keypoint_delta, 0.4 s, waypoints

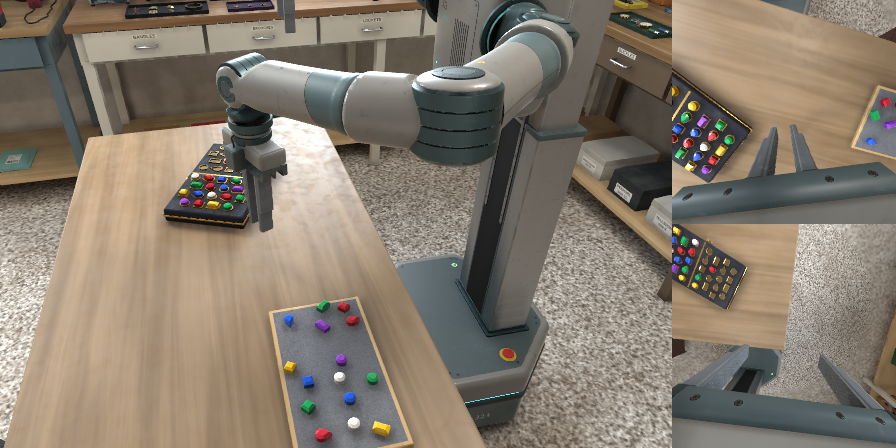R -121 370 1316, 0 100 0, -21 0 98, 128. L -134 560 755, 0 100 1, 61 1 -79, 23. Base. Camera 629, 0 60 80, 100 0 0

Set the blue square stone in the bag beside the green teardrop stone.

R500500500 L548500347515500518486500479 B500500500
